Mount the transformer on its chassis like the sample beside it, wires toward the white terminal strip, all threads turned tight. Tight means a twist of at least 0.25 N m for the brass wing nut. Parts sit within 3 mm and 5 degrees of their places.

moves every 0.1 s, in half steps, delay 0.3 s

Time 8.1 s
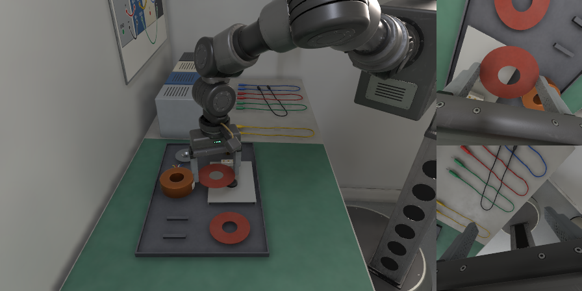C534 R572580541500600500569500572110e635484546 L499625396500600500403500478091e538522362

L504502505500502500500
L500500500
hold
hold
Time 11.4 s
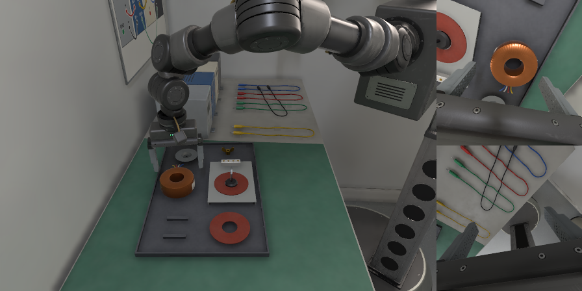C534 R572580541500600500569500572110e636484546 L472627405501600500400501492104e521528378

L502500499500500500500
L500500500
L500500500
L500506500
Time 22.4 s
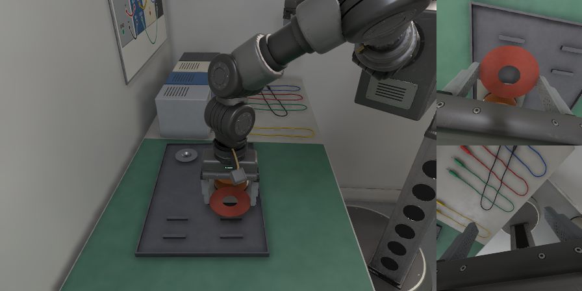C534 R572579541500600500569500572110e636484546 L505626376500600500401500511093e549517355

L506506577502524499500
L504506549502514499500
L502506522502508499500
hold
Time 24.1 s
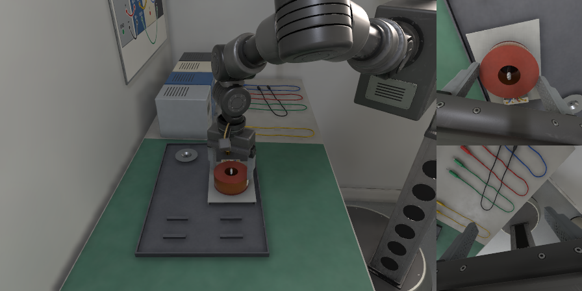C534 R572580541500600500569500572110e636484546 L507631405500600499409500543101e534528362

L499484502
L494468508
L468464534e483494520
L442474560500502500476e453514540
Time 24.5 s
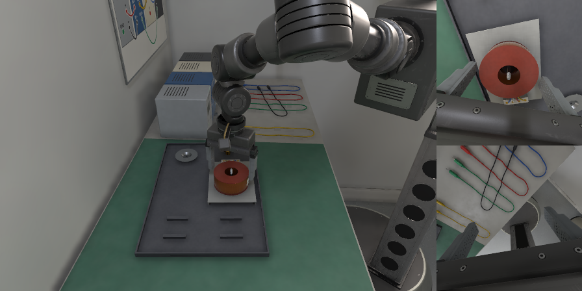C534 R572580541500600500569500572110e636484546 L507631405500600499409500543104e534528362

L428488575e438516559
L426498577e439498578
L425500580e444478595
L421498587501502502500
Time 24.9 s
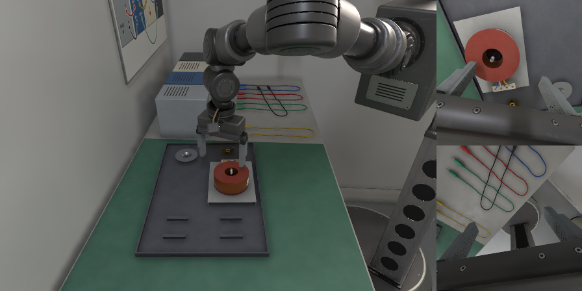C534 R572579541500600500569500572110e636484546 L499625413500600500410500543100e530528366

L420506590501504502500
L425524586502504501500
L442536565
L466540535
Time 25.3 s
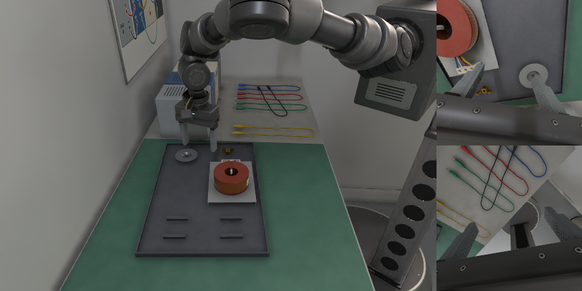C534 R572579541500600500569500573110e636484546 L483625430501600499410501544080e518525385

L486530510
hold
hold
hold
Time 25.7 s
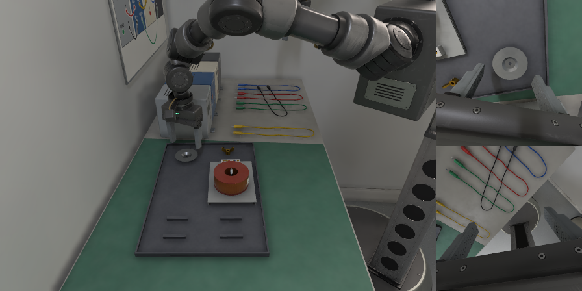C534 R571580541500600500569500572110e636484546 L474633441501600499411501545080e510527404

hold
L500512500
L500524500
L500536500
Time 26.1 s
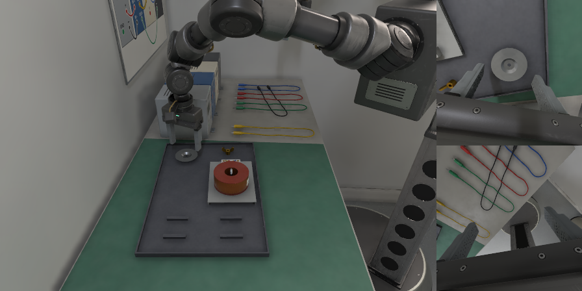C534 R572580541500600500569500572110e636484546 L473633441500600500411500545080e510528404

L500538500
L500534500
L501522502
hold
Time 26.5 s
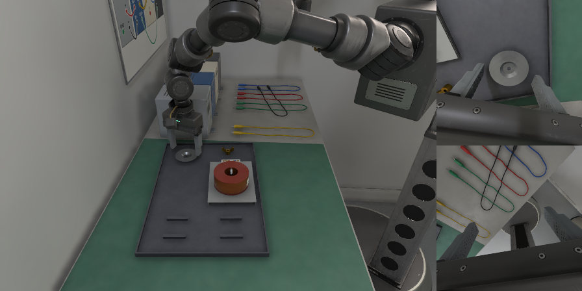C534 R572579541500600500569500572110e636484546 L473639441500600500411500545080e509530405

hold
hold
L500500500500500500476
hold
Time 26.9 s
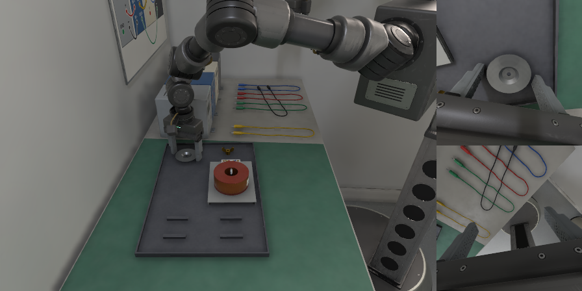C534 R572580541500600500569500572110e636484546 L473643441500600500411500545080e507533406

hold
hold
hold
hold
hold
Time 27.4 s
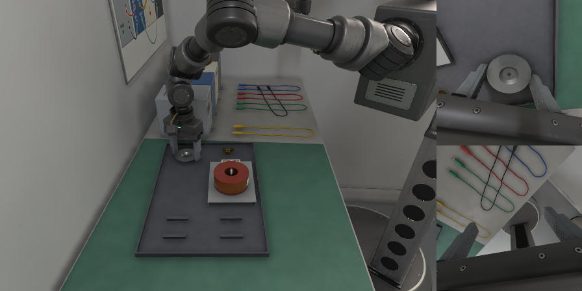C534 R572580541500600500569500572110e636484546 L473643441500600500411500545069e507533406

hold
L500486500
L502468499
L502440499500502500500
L507418494500506500500
L527420471500526500500
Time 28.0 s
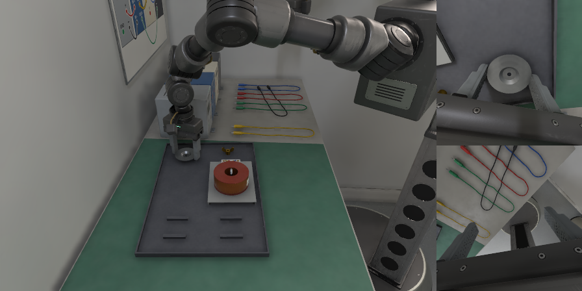C534 R572580541500600500569500572110e636484546 L473641441500600500411500545069e508533406

L555438445498548501500
L572468423498564501500
L579488413499572498500
L584502409499576498500
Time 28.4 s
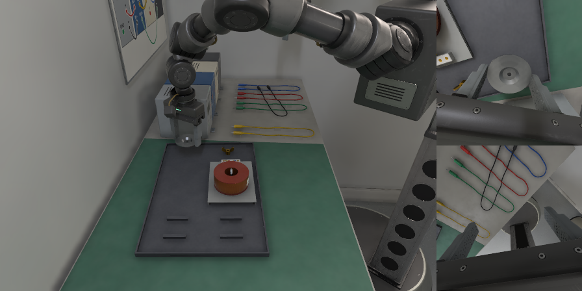C534 R572580541500600500569500572110e636484546 L477626437500600500417500556069e512524400

L585504411498578499500
L584504416498576501500
L576504424498568499500e562486434
L557510444499550498500
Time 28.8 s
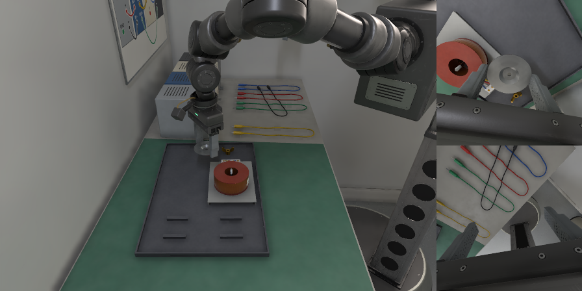C534 R572580541500600500569500573110e636484546 L493624420500600500455499589069e523523379

L531514464498528499500
L514512484500512500500
L503504495500504500500
hold
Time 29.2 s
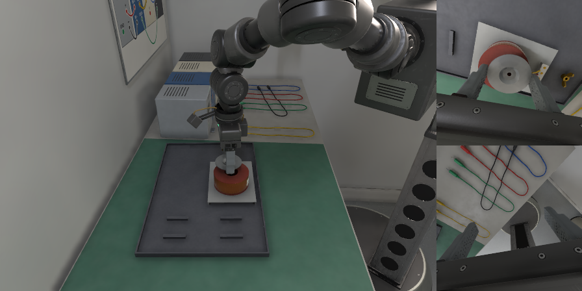C534 R572579541500600500569500572110e636484546 L506625406500600500495500600069e535522365

hold
hold
L501502502
L501506502
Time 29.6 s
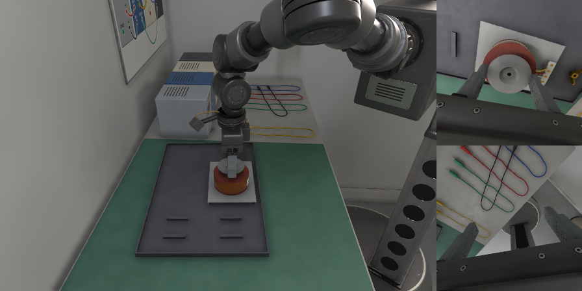C534 R572580541500600500569500572110e636484546 L507626405500600500498500600069e536522363

L502508499
L502508499
L500506500
hold
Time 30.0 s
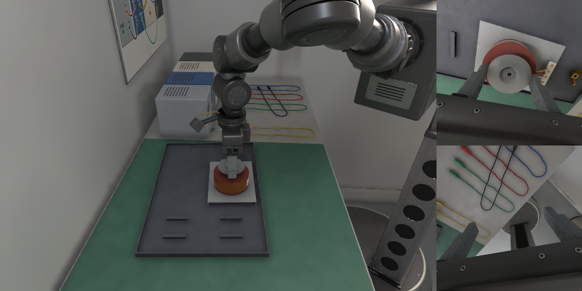C534 R572580541500600500569500572110e636484546 L507627405500600500498500600069e536522363

hold
hold
L502506501
L502512501500500500511
L500510500
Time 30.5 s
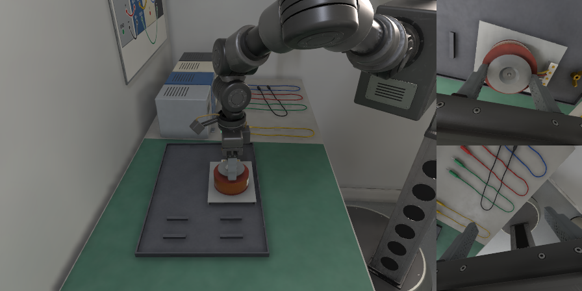C534 R572580541500600500569500572110e636484546 L507628405500600500498500600069e535523363

hold
hold
hold
hold
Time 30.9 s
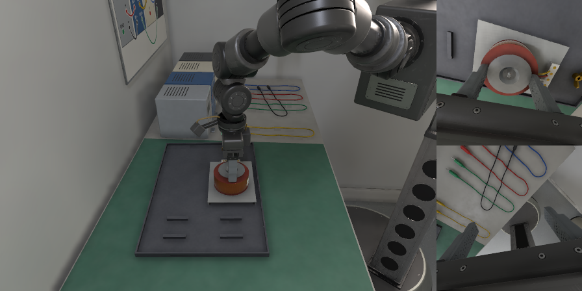C534 R572580541500600500569500572110e636484546 L507630405500600500498500600071e535525363

hold
L500484506
L501470518500500500460
L499470554500502500460
L499482592500504500460e450510550
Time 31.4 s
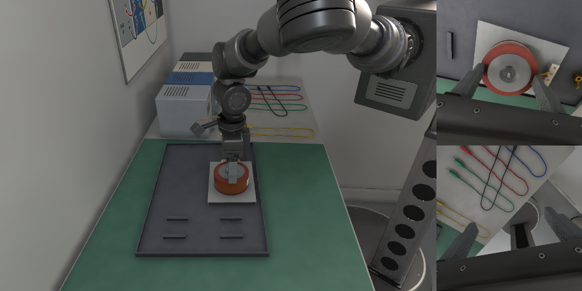C534 R572580541500600500569500572110e636484546 L507630405500600500498500600080e535525363

L497494611500504500460e435504577
L495500614500502500469e436486597
L496510616500502500500
L498522611
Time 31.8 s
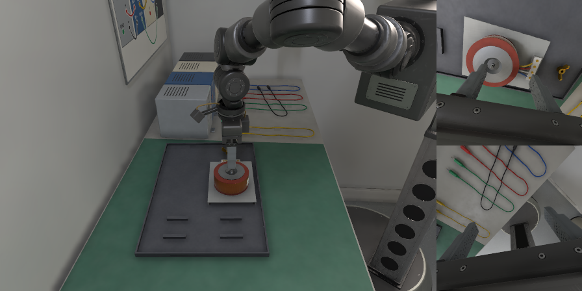C534 R572579540500600500569500572110e636484546 L507625415500600500499500600063e530524368

L500532585502504499500
L499536546
L498528515
hold
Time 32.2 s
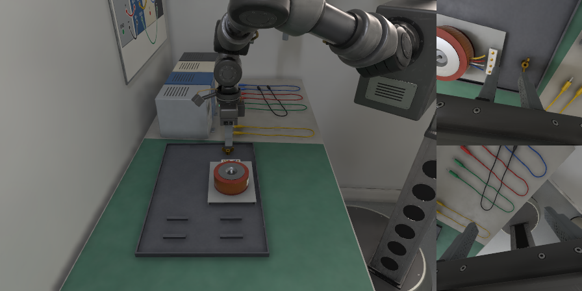C534 R572579541500600500569500572110e636484546 L506627438500600499501501600032e517520391

hold
hold
L501500502
L500504500
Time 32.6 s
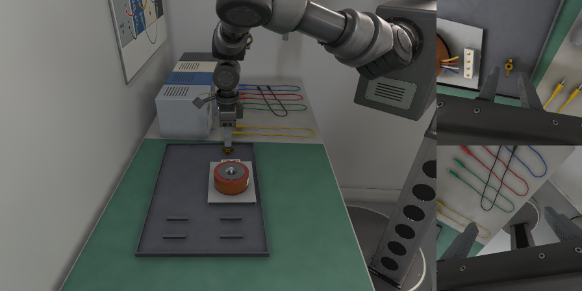C534 R571580541500600500569500573110e636484546 L506633444500600499502501600032e514522398

L499514498
L499524498
L500536500
L501540502501502502500
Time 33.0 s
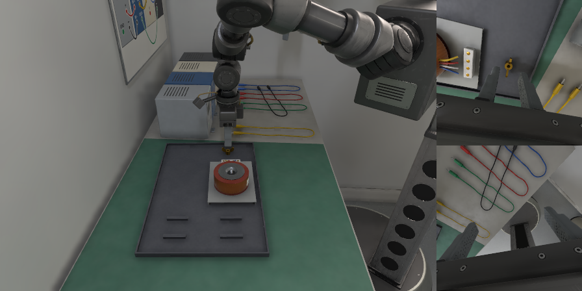C534 R572580541500600500569500572110e636484546 L506633444500600500502500600032e514522398

L500532500
L500520500
L500508500
hold
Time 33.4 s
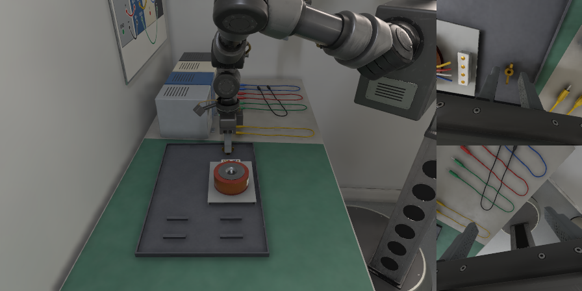C534 R572580541500600500569500572110e636484546 L506639444500600500503500600032e511526400

hold
L500500500500500500468
hold
hold
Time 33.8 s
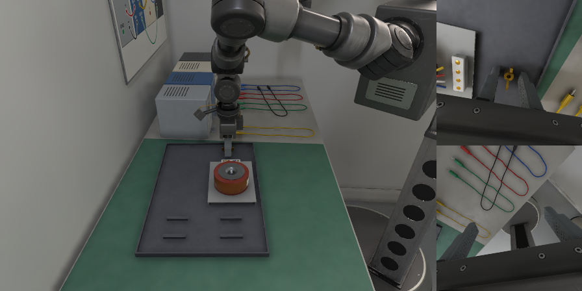C534 R572580541500600500569500572110e636484546 L506642444499600500503500600032e510528401

hold
hold
hold
hold
hold
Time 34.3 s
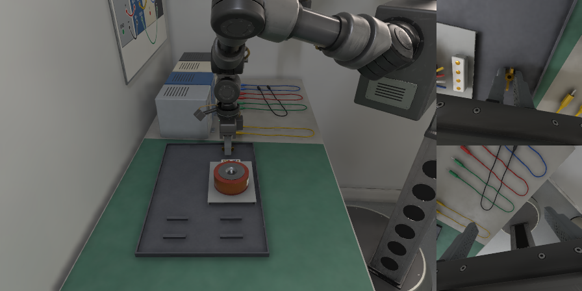C534 R572580541500600500569500572110e636484546 L506642444499600500503500600014e510528401

L500486500
L500468500
L502438499500496500500
L503416495500488500500
L502420477500458500500
L502442458499424498500
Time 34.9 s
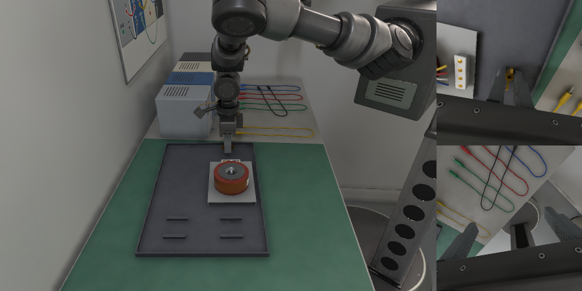C534 R572580541500600500569500572110e636484546 L506639444499600500503500600014e511526400

L502470449499404498500
L502490448499400498500
L502500448500400500500
L502502448500400500500
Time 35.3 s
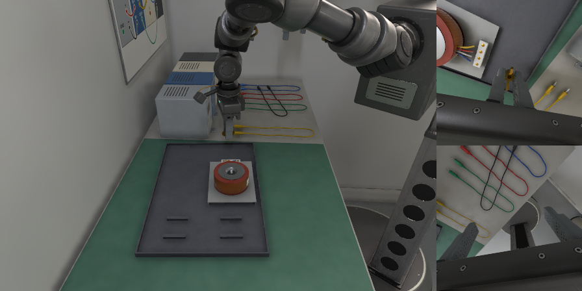C534 R572580541500600500569500572110e636484546 L506624440499600500475499597014e518519390

L504500447498400501500
L504500447498400501500
L502500448500400500500
L502502448500400500500
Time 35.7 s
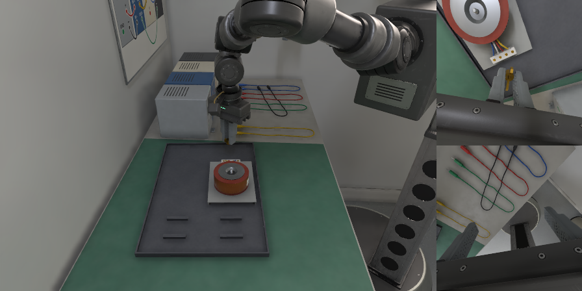C534 R572580541500600500569500572110e636484546 L506623429500600501417499556014e523524377

L502502448500398500500
L502500448499400498500
L503500451500404500500e533484476
L504504455500412500500e530480481
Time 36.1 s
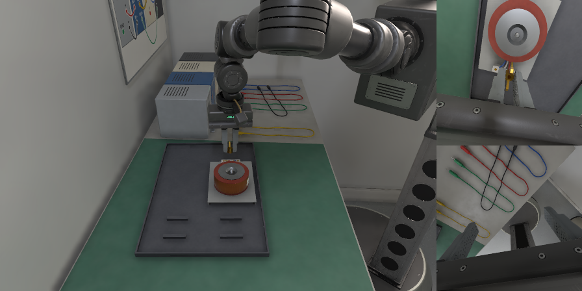C534 R572580541500600500569500572110e636484546 L507623418499600500401500489014e529529367

L503508466500434500500
L500512479500458500500
L499508490500480500500
hold
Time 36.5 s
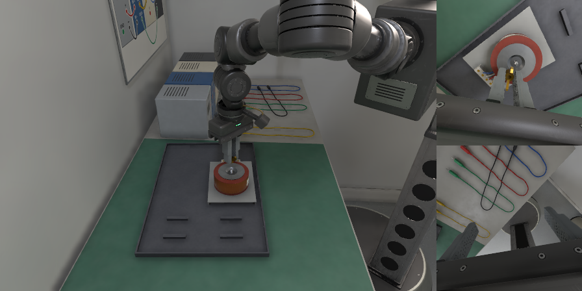C534 R572580541500600500569500572110e636484546 L507624408500600500430500429014e536527361

hold
hold
hold
L500502500
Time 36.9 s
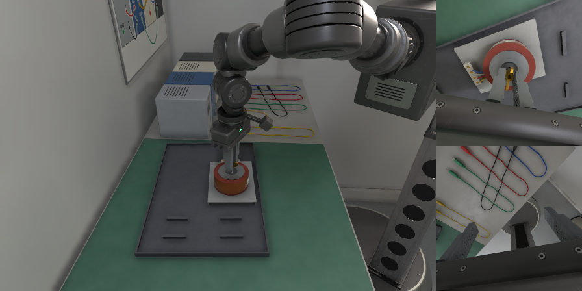C534 R572580541500600500569500572110e636484546 L507626405500600500445500416014e537527360

L502506499
L502510499
L500510500
L500506500
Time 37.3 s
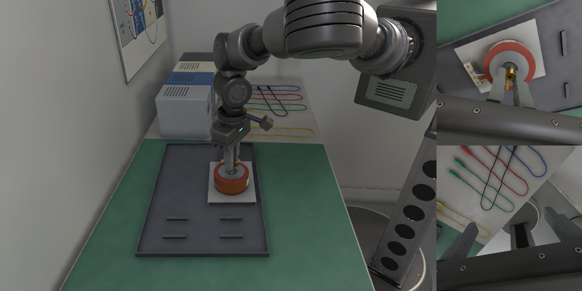C534 R572580541500600500569500572110e636484546 L507626405500600500445500416014e537527360

hold
hold
hold
hold
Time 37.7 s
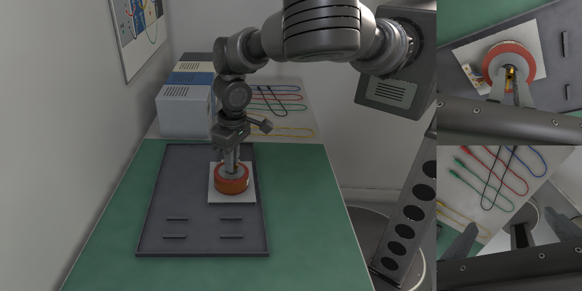C534 R572580541500600500569500572110e636484546 L507628405500600500445500416014e536528360

L501504502
L501510502500504500500
L500508500500526500500
L500504500500554500500
L500502500500582500500
L500502500498604501500
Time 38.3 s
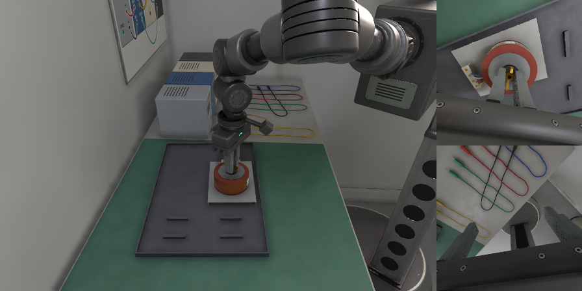C534 R572580541500600500569500572110e636484546 L507629405500600500443500418014e536529360

L500502500498614501500
L500502500500614500500
L500502500500616500500
L500500500500614500500
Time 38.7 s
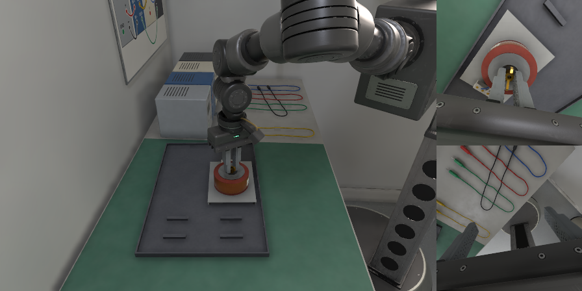C534 R572579541500600500569500572110e635484546 L507629405500600500406500466014e536528360

L500500500498598501500
L500500500498574501500
L500498500500542500500
L500496500
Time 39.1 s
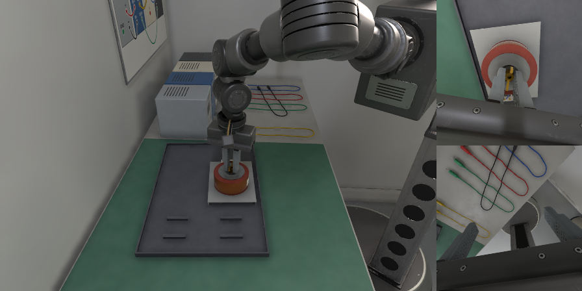C534 R572580541500600500569500572110e635484546 L507629405500600500410500543014e536527361

hold
L500494500
hold
hold
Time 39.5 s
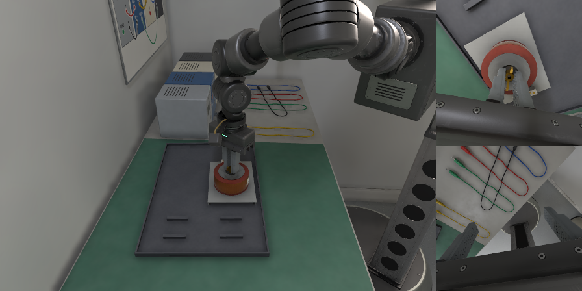C534 R572580541500600500569500572110e636484546 L507629405500600500424500565014e536527361

L500494500500500500532
hold
hold
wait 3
L511498503500496500500
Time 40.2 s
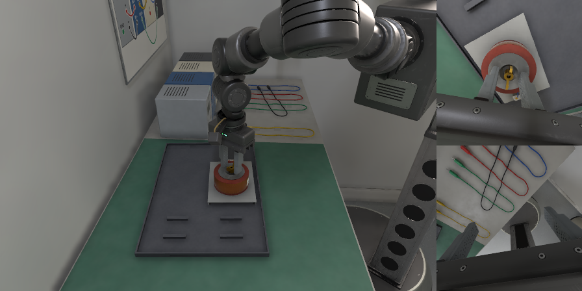C534 R572579541500600500569500572110e636484546 L507628405500600500424500565041e536526361

L526492505500490500500
L540490507500484500500
L546494508500480500500
L543498496500480500500
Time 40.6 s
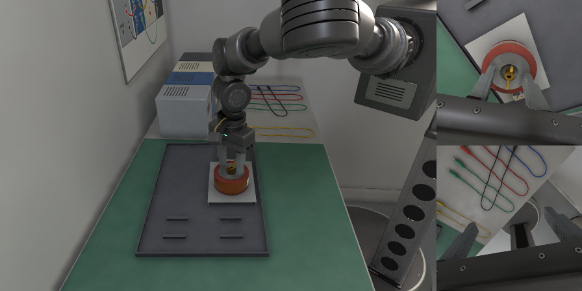C534 R572580541500600500569500572110e636484546 L508628405500600500423500564046e536526361

L533500478500482500500
L517500464499482498500
L497500453499480498500
L478500460500480500500
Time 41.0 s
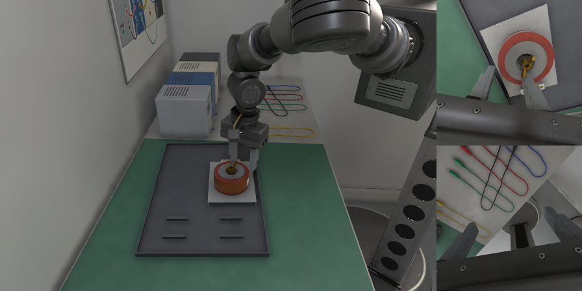C534 R572580541500600500569500572110e636484546 L516627406499600500416499554046e539523360

L465500473498480501500
L460500497500480500500
L465500523500482500500
L479500541498482501500
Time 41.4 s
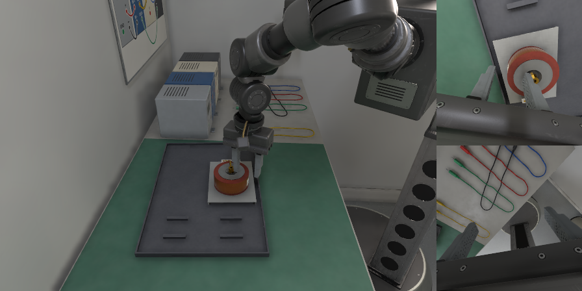C534 R572579541500600500569500572110e636484546 L516627399500600500410500543046e544520358

L497500555501480502500
L515500554501480502500
L532500545500482500500
L541500521500482500500
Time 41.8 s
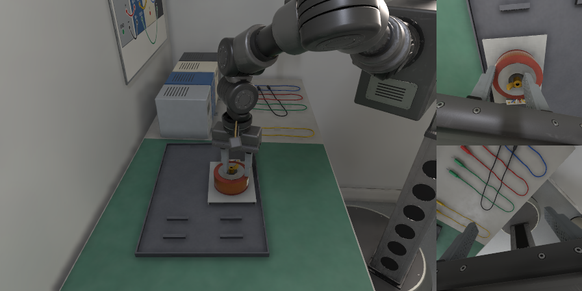C534 R572579540500600500569500573110e635484546 L510627401501600500405501530045e540524359

L540500495502482499500
L532500472502482499500
L516500456500480500500
L496500455500480500500
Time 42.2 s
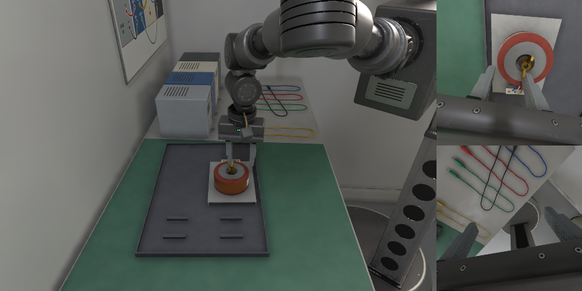C534 R571580541500600500569500572110e636484546 L515627409500600499401500517046e536526361

L478500460500480500500
L466500483500482500500
L460500507500482500500
L465500529500480500500
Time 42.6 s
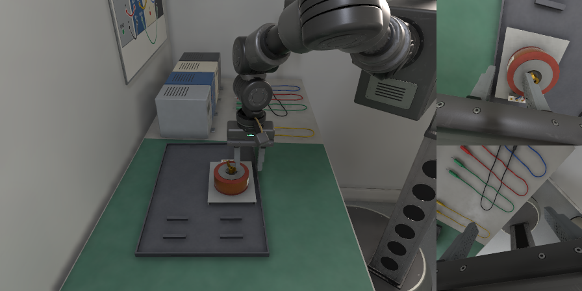C534 R572579541500600500569500572110e636484546 L518627402500600500400500503046e542522358

L474500549500480500500
L493500556498480501500
L512500555501482502500
L527500536501482502500
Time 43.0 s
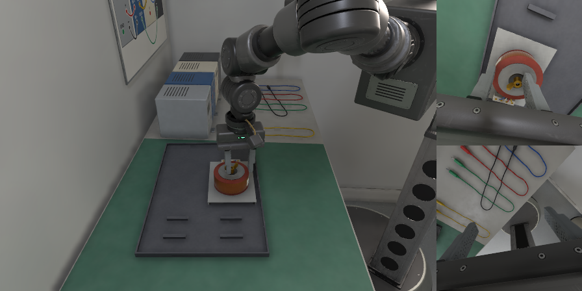C534 R572579541500600500569500573110e636484546 L512627402500600500401500490045e540524359

L539500512500482500500
L540500488502482499500
L532500466502482499500
L515498456500480500500
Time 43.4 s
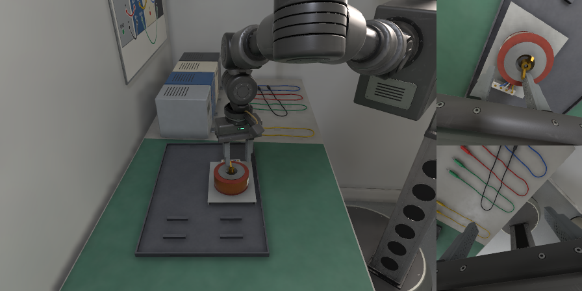C534 R571580541500600500569500572110e636484546 L512627412500600499403499476046e533530362

L497498455499480498500
L475500472500480500500
L460500491500482500500
L456502513500482500500
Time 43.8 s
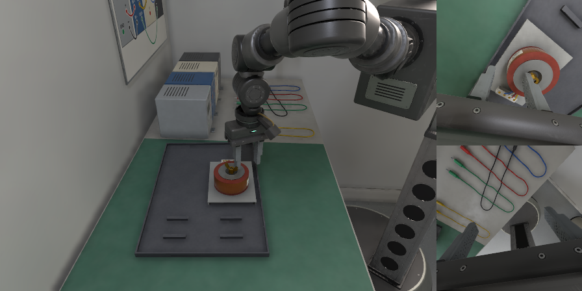C534 R572580541500600500569500572110e636484546 L518627407500600500407500463046e539525359

L458502535500480500500
L472500548500480500500
L491500555501482502500
L513500544501482502500
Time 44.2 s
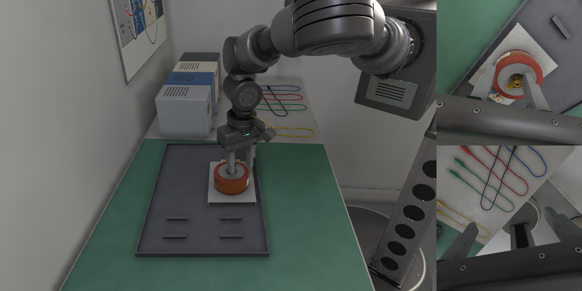C534 R572579541500600500569500572110e636484546 L512627404500600500413500451045e538526359

L532500526501482502500
L543500504500482500500
L543500482500480500500
L530500466502480499500
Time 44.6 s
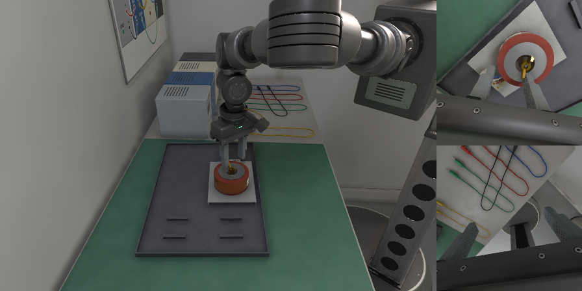C534 R571580541500600500569500573110e636484546 L509628413500600500420500440046e531533363

L513498457502480499500
L491498461499482498500
L468500476499482498500
L455500494498480501500
